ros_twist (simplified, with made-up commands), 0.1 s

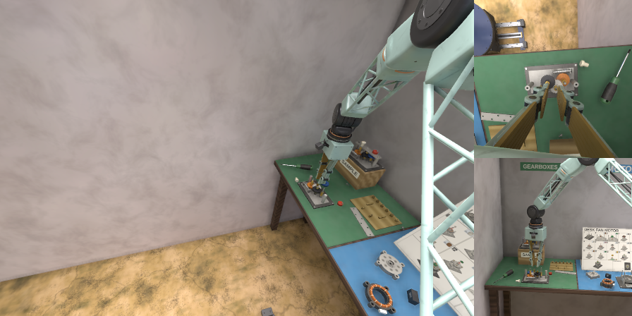R 828 241 939, 0 0 -100, 84 54 0, 22. Camera 52 255 1598, 66 41 -63, 53 -85 0

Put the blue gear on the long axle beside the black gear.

twist: {linear: {x: 0.141, y: -0.043, z: -0.047}, angular: {x: 0.01, y: -0.01, z: -1.28}}
gripper: {position: 0.027}
